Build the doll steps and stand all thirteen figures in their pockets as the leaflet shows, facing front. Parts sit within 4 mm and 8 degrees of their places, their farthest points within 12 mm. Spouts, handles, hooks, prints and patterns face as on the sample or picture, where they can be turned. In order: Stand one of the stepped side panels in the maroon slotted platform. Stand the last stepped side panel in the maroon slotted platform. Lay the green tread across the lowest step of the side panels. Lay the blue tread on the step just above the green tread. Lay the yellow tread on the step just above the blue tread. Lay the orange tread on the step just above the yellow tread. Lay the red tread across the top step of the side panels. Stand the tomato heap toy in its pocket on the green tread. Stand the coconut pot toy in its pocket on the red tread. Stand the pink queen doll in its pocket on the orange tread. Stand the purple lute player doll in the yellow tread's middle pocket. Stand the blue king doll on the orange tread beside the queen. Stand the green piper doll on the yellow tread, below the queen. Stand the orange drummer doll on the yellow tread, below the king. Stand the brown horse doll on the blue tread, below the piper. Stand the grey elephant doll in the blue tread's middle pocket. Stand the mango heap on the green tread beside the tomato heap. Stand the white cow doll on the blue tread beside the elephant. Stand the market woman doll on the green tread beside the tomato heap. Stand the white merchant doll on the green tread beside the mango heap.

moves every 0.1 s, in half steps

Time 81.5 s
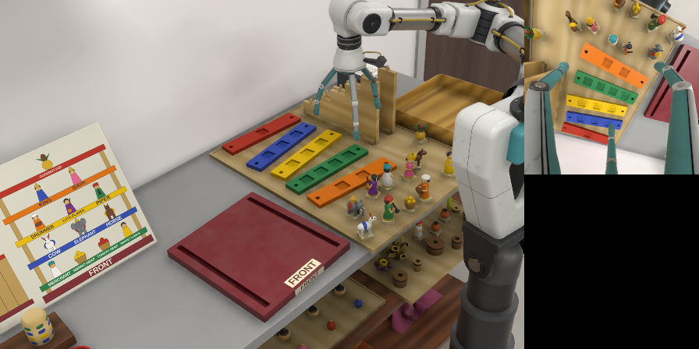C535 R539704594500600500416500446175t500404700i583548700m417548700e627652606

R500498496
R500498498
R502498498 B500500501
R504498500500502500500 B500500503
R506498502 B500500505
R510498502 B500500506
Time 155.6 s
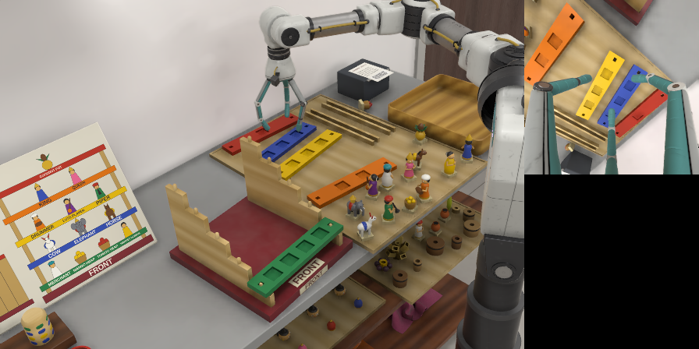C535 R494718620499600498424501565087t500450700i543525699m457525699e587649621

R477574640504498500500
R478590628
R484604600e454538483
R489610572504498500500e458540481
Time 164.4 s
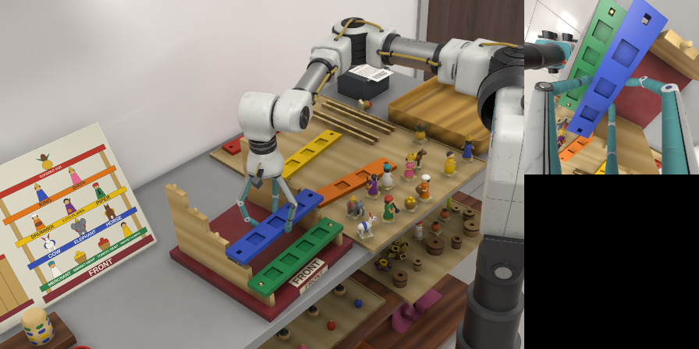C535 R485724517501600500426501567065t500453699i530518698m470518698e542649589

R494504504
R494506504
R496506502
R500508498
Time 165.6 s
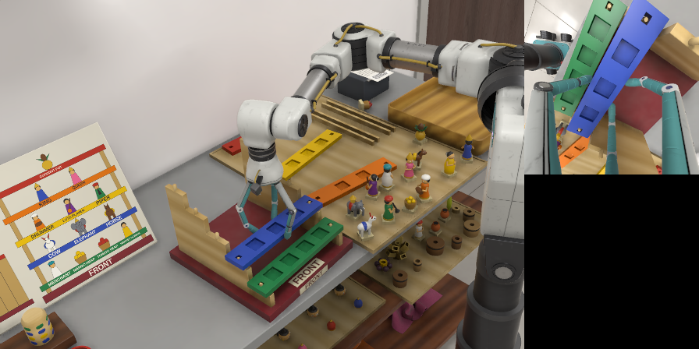C535 R484730518501600499426501567067t500451699i530519698m469518698e542652589

Rt500499500i503501500m498500500
Rt500498500i503501500m497501500
Rt500495500i507503500m493503500
Rt500494500i510505501m488506501
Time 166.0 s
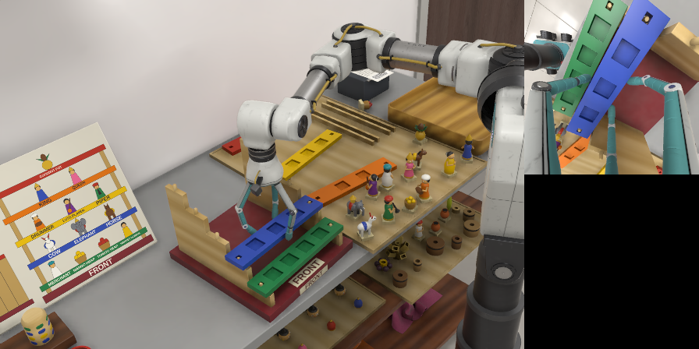C535 R484730518501600499426501567079t500447699i536521698m464521699e542652589

Rt500498500m491505501
Rt500502500i505503501
Rt500504500
R500490498t500504500
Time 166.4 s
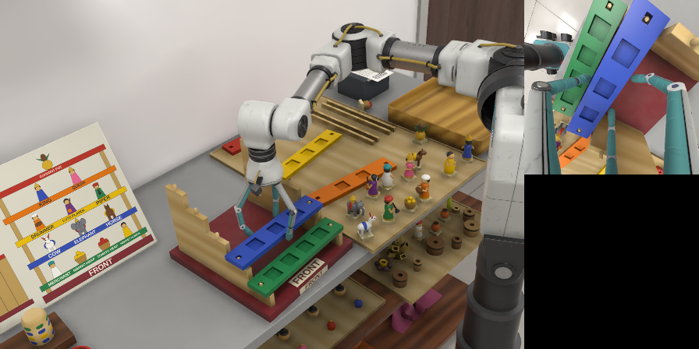C535 R484730518501600499426501567088t500449699i543525699m457525699e542652589

R500480498
R500466498
R502456498
R502462498
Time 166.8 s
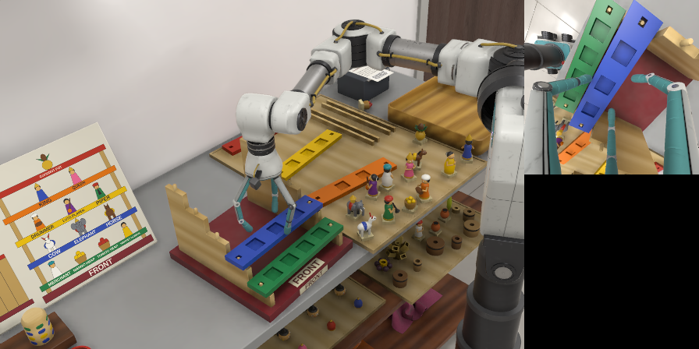C535 R484725518501600499426501567087t500450699i543525699m457525699e542650589

R502474498
hold
hold
hold
hold
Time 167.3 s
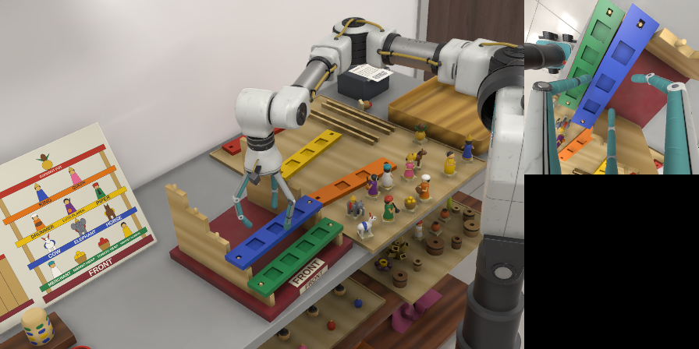C535 R484723518501600499426501567087t500450699i543525699m457525699e542649589

R492496474502502500500
R483496452504502498500e467490455
R469494423506502498500
R464494409508500498500
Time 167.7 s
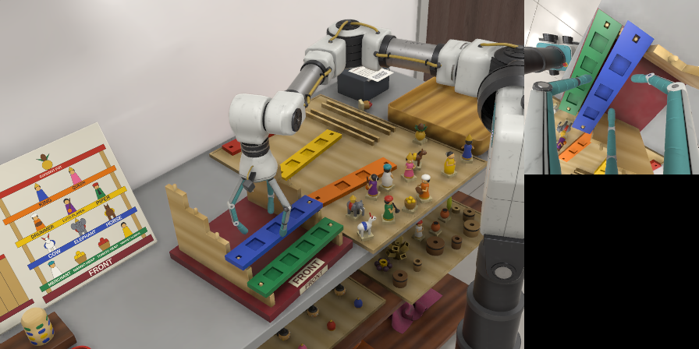C535 R480722511502600501426501568087t500450699i543525699m457525699e538648583

R466496411506500498500
R471502425506500498500
R481510452
R492518476
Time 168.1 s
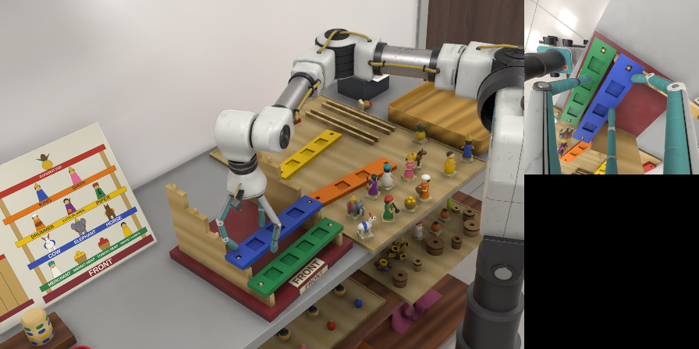C535 R476723500503600504426500568087t500450699i543525699m457525699e530647570

R498526492
R502530498
R502530498
R502526496
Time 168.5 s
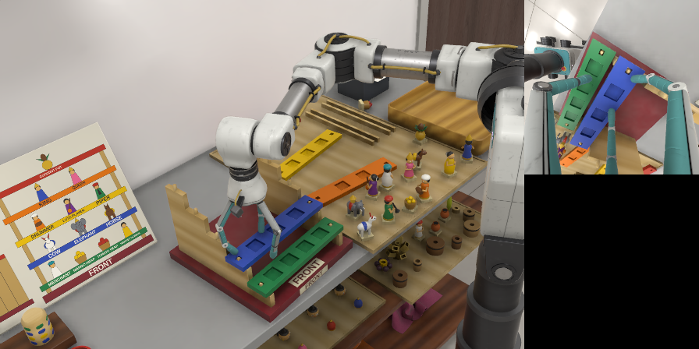C535 R475727500501600504426499568086t500450699i542525698m457525699e530649570

hold
R502518498i503500502
R504502500i504500503
R504484500
